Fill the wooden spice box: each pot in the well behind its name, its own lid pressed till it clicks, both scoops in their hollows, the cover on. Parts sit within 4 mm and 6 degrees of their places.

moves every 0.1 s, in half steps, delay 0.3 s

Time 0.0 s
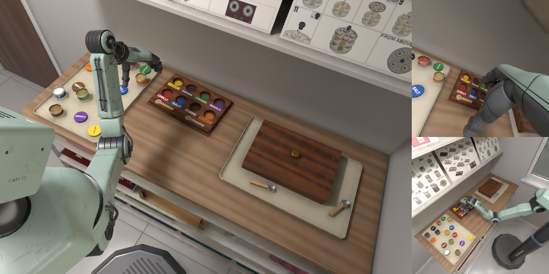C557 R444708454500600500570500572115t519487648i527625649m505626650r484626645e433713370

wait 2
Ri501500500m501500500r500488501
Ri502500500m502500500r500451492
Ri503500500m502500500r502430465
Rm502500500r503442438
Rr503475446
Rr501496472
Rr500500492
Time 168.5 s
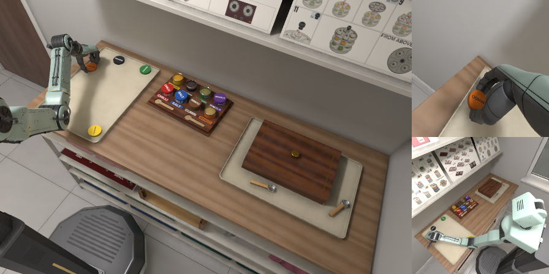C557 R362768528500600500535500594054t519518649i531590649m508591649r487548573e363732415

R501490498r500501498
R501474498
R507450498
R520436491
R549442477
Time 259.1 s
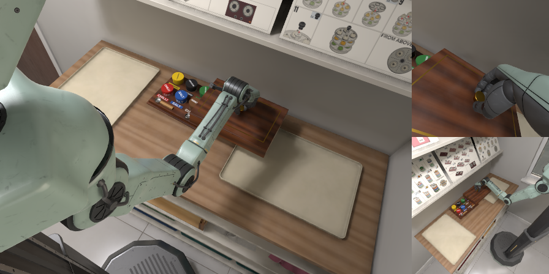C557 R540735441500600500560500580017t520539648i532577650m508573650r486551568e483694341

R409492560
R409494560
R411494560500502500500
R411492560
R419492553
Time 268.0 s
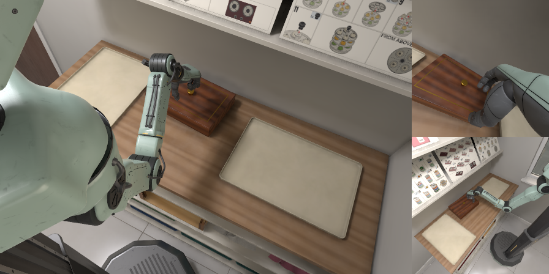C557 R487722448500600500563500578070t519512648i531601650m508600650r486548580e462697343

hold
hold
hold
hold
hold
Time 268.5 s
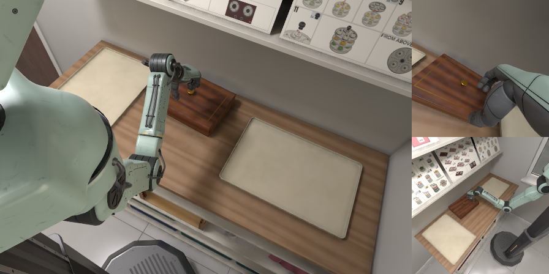C557 R487722448500600500563500578070t519512648i531601650m508600650r486548580e462697343

done
